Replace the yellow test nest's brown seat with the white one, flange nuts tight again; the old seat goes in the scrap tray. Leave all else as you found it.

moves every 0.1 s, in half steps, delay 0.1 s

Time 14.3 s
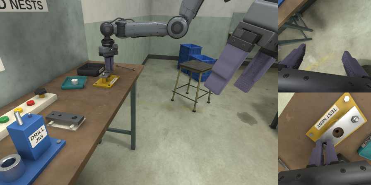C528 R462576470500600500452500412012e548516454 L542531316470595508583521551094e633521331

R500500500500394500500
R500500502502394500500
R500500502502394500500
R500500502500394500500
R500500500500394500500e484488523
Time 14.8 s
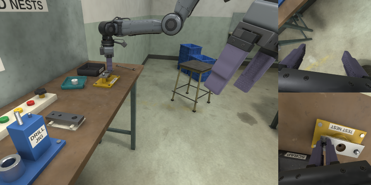C528 R462576470500600500541500409012e542512460 L542531316470595508583522551094e633521331

R500500500502394500500e491492515
R500500500500394500500e496496506
R500500502500394500500e500500500
R500500502500394500500e502502498
R500500500500392500500e502502498
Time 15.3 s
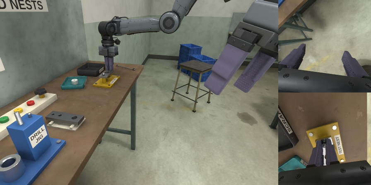C528 R462576470500600500599500487012e541511461 L542531316470595508583521551094e633521331

R500500500500392500500e502500498
R500500500500394500500e500500502
R500500500500394500500e498500504
R500500500500392500500e500500502
R500500502500392500500e502500500 L500500500
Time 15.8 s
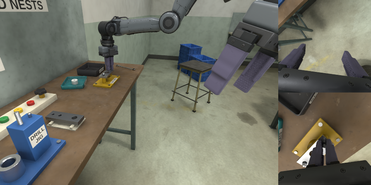C528 R462576470500600500553500585012e541511461 L542531316470595508583522551094e633521331

R500500502500394500500e502502498
R500500500500402500500e502502498
R500500500500438500500
R500500500500478500500
hold
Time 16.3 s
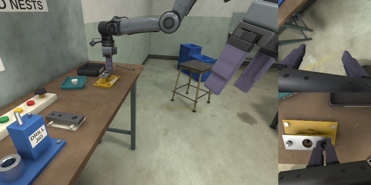C528 R462576470500600500498500600012e541511461 L542531316470595508583522551094e633521331

hold
R500500502500500500510
hold
hold
hold
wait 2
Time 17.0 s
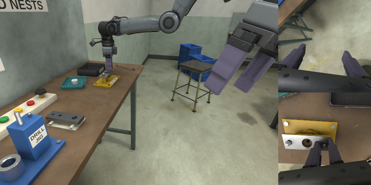C528 R462576470500600500498500600022e541511462 L542531316470595508583521551094e633521331

R500500498500526500500
R500500498500570500500
R500500498500598500500
R502500500500608500500
R500500500500608502500
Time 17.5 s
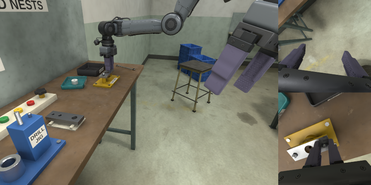C528 R462576470500600499560500580022e545514457 L542531316470595508583522551094e633521331

R500500500502608500500
R500500500502608500500
R500500500500608500500
R500500500500608500500
R500500500500608500500
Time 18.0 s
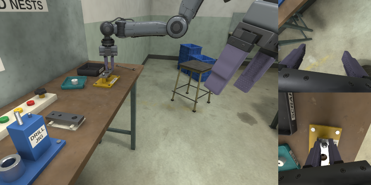C528 R462576470500600499599500487022e549516453 L542531316470595508583521551094e633521331

R500500500502606500500
R500500500502606500500
R500500500500608500500
R500500500500608500500
R498500500500608500500
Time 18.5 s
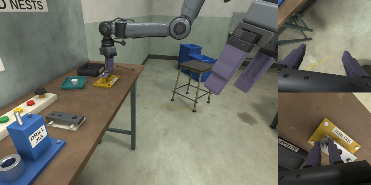C528 R462576470500600500539500408022e551517451 L542531316470595508583521551094e633521331

R500500500502608500500
R500500500502608500500
R500500500500608500500
R498500500500608500500
R500500500500608500500
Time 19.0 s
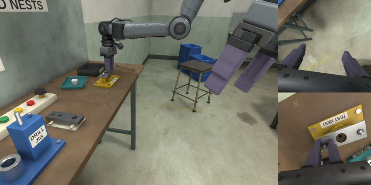C528 R462576470500600500440500420022e549516450 L542531316470595508583522551094e633521331

R500500502500608500500e475492494
R500500500500608500500
R500498500500608500500
R500500500500608498500
R500500500500608498500
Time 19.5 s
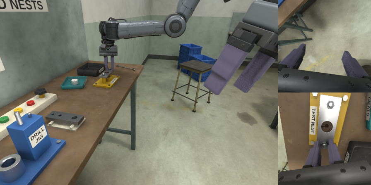C528 R462576470500600500401500512022e541513448 L542531316470595508583522551094e633521331

R500500500502608500500e477488490
R500500500502608500500e487494493
R502500500500608500500e494496496
R500500500500608500500e498498500
R500500500500606500500e500500502
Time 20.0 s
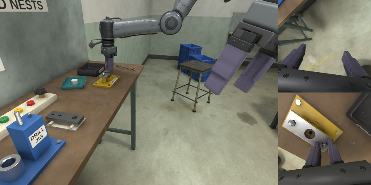C528 R462576470500600500470500595022e538511446 L542531316470595508583522551094e633521331

R500500500500582500478e502500502
R500500502500540500500
hold
R500500500500502500500
hold
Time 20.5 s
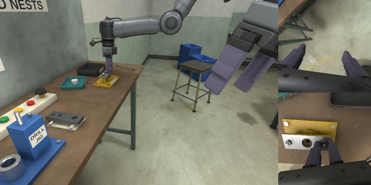C528 R462576470500600500498500600021e538511446 L542531316470595508583521551094e633521331

hold
hold
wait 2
R500500500500456500500
R500500500500410500500
R500500502500396500500
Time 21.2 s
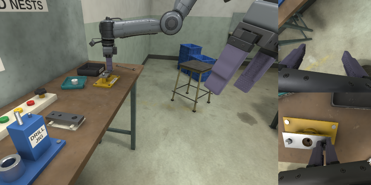C528 R462576470500600500475500597012e541513448 L542531316470595508583521551094e633521331

R500500502500394500500
R500500502500394500500
R500500500500396500500
R500500500500396500500
R500500500500394500500
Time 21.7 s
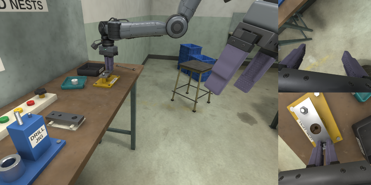C528 R462576470500600500403500522012e547515450 L542531316470595508583521551094e633521331

R500500500500394500500
R500500500500394500500
R500500500500396500500
R500500500500396500500
R500500500500396500500
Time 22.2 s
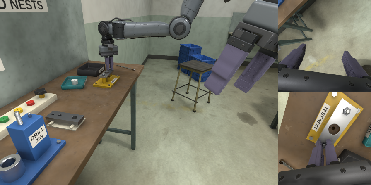C528 R462576470500600500422500437012e550517451 L542531316470595508583521551094e633521331

R500500500500396500500
R500500500500396500500
R500500500500396500500
R500500500500398500500
R500500502500398500500
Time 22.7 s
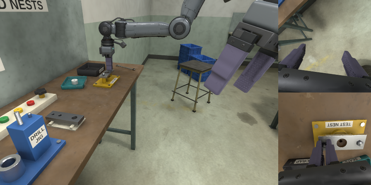C528 R462576470500600500512500401012e550516452 L542531316470595508583521551094e633521331

R500500502500396500500
R500500500500396500500
R500500500500398500500
R500500500500398500500
R500500502500396500500
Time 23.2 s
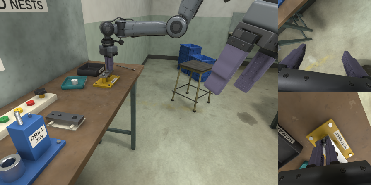C528 R462576470500600500594500465012e547515455 L542531316470595508583522551094e633521331

R500500502500396500500
R500500502500398500500
R500500502500398500500
R500500502500396500500e482488521
R500500502500398500500e491494513
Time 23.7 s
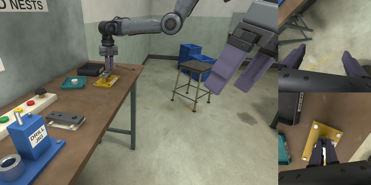C528 R462575470500600499580501560012e542512460 L542531316470595508583521551094e633521331

R500500502502398500500e496498504
R500500500502406500510e500500500
R500500500500442500500
R500500500500478500500
hold
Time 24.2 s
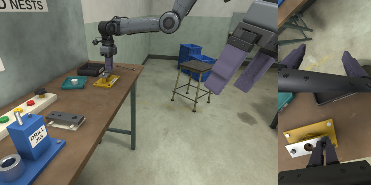C528 R462575470500600500526500596012e541511461 L542531316470595508583522551094e633521331

hold
hold
hold
hold
R500500500500548500500
R500500500500594500500
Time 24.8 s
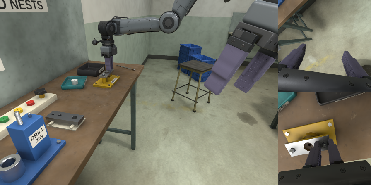C528 R462575470500600500549500587022e541512460 L542531316470595508583522551094e633521331

R502500498500608500500
R500500500502608500500
R500500502502606500500
R500500500500608500500
R500500500500608500500
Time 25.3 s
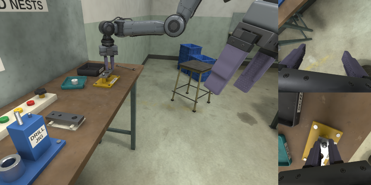C528 R462575470500600499600500501022e547515454 L542531316470595508583521551094e633521331

R500500500502608500500
R500500500502608500500
R500500500500608500500
R500500500500608500500
R500500500502608500500
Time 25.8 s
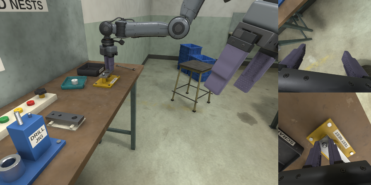C528 R462575470500600500551500414022e550517452 L542531316470595508583522551094e633521331

R500500500502608500500
R500500500500608500500
R500500500500608500500
R500500500500608500500
R500500500500608500500
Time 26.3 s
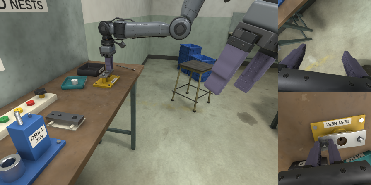C528 R462575470500600500460500408022e550517451 L542531316470595508583522551094e633521331

R498500500502606500500
R498500502502608500500
R500500502500608500500
R500500500500608500500e473490492
R500500500500608500500
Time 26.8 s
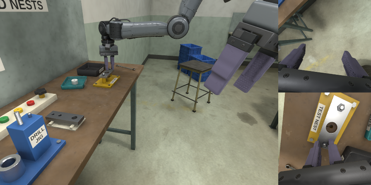C528 R462576470500600500400500499022e546515450 L542531316470595508583522551094e633521331

R498498498500606500500
R500500500500608500500
R500500500500608500500
R500500500500608498500e479490492
R500500500500608498500e494496500
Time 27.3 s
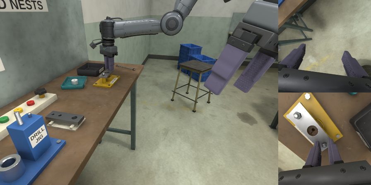C528 R462575470500600500449500586022e538511446 L542531316470595508583522551094e633521331

R502500502500608500500e500500502
R502500500500608500500e502502502
R500500500500600500478e502502502
R500500502502562500500
R500500500500522500500
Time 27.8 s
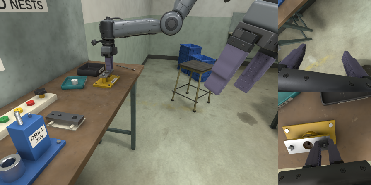C528 R462575470500600500526500597015e538512446 L542531316470595508583521551094e633521331

hold
hold
hold
hold
R500500502500454500500
R500500502500406500500
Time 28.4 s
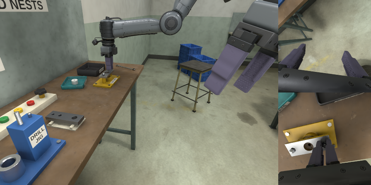C528 R462575470500600499512501599012e539512447 L542531316470595508583522551094e633521331

R500500502502392500500
R500500502502390500500
R500500500500390500500
R500500500500390500500
R500500500500390500500
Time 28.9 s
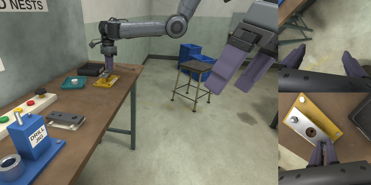C528 R462575470500600500421500561012e546515450 L542531316470595508583521551094e633521331

R500500500500390500500
R500500500500390500500
R500500500500390500500
R500500500500390500500
R500500500500392500500
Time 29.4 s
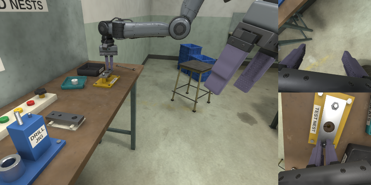C528 R462575470500600500408500461012e550517451 L542531316470595508583521551094e633521331

R500500500500392500500
R500500500500392500500
R500500500500392500500
R500500500500392500500
R500500500500392500500
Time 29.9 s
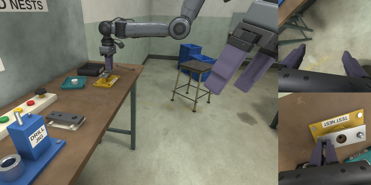C528 R462575470500600500498500400012e550517452 L542531316470595508583521551094e633521331

R500500500500392500500
R500500500500392500500e485492513
R500500502500392500500
R500500502500392500500
R500500502500392500500
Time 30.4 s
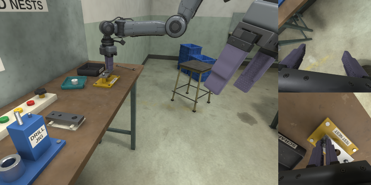C528 R462575470500600500580500440012e547515455 L542531316470595508583522551094e633521331

R500500502500392500500
R500500502500392500500
R500500502500392500500
R500500502500392500500e485490519
R500500502500392500500e496498506
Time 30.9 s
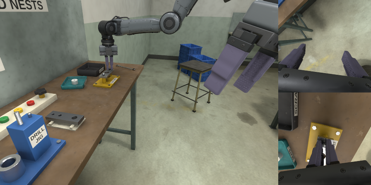C528 R462575470500600499592500540012e541512460 L542531316470595508583522551094e633521331

R500500502500394500500e500500502
R500500502500394500500e502502500
R500500502500400502510e502502500
R500500502500438502500
R500500502500478500500
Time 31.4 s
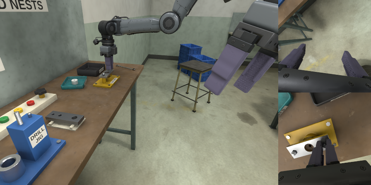C528 R462575470500600500528500596012e541512460 L542531316470595508583522551094e633521331

hold
hold
R500500500
hold
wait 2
R500500500500546500500
